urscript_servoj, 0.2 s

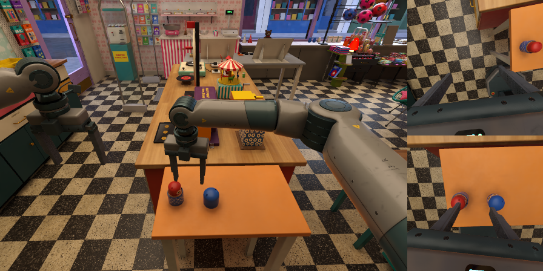R joints 90 9 -93 89 -90 87 -91, 597 51 126, 1 0 -100, -15 -99 0, 80. L joints 97 59 -85 104 -84 99 -134, 575 376 230, 0 0 -100, 0 -100 0, 128. Torso joints 686. Base. Camera 144 3 628, 82 0 -58, 0 -100 0
servoj([1.5775, 0.1617, -1.6189, 1.5571, -1.5776, 1.5202, -1.5948]) # right
rq_move(96) # right
servoj([1.6876, 1.0280, -1.4851, 1.8198, -1.4668, 1.7344, -2.3382]) # left
rq_move(0) # left
set_torso([0.686])
set_base([0.000, 0.000, 0.0000])

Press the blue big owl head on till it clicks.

servoj([1.5648, 0.2945, -1.6292, 1.6724, -1.5907, 1.5120, -1.6120]) # right
servoj([1.6872, 1.0291, -1.4852, 1.8191, -1.4674, 1.7342, -2.3400]) # left
set_base([0.000, 0.000, 0.0001])
